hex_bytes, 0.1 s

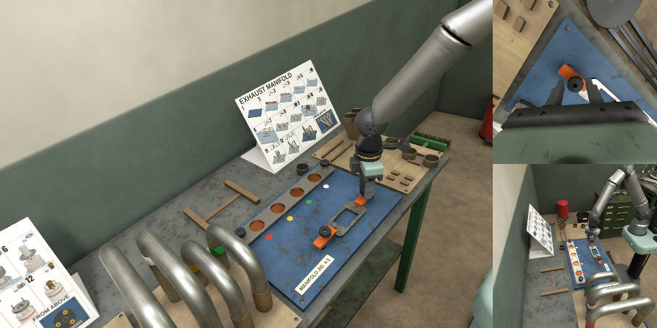R 247 629 668, 0 100 0, -1 0 -100, 42. Base. Camera 675, -10 58 81, 99 16 0

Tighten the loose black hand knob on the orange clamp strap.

8038078027FE80156A9F5800800800
